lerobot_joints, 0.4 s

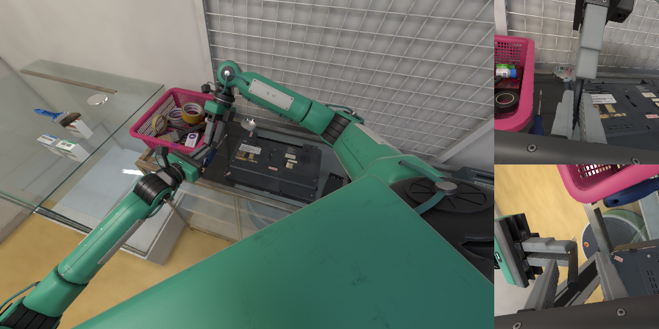R joints 56 35 -52 93 -82 95 21, 567 -126 175, -30 52 -80, 40 -70 -60, 43. L joints 34 26 -61 111 -152 23 14, 552 -92 153, 50 -85 -17, -86 -50 0, 8. Torso joints 812. Camera 121 -33 643, 52 -26 -81, -45 -89 0
{"right_j1.pos": 56.4, "right_j2.pos": 35.5, "right_j3.pos": -51.7, "right_j4.pos": 92.9, "right_j5.pos": -81.8, "right_j6.pos": 95.0, "right_j7.pos": 21.1, "right_grip.pos": 39, "left_j1.pos": 33.7, "left_j2.pos": 26.2, "left_j3.pos": -60.6, "left_j4.pos": 110.9, "left_j5.pos": -151.8, "left_j6.pos": 23.1, "left_j7.pos": 14.3, "left_grip.pos": 8, "t1.pos": 812.5}

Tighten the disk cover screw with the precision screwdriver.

{"right_j1.pos": 56.3, "right_j2.pos": 34.9, "right_j3.pos": -51.9, "right_j4.pos": 92.8, "right_j5.pos": -82.1, "right_j6.pos": 94.7, "right_j7.pos": 21.3, "right_grip.pos": 25, "left_j1.pos": 33.7, "left_j2.pos": 26.2, "left_j3.pos": -60.6, "left_j4.pos": 110.9, "left_j5.pos": -151.8, "left_j6.pos": 23.1, "left_j7.pos": 14.3, "left_grip.pos": 0, "t1.pos": 812.5}
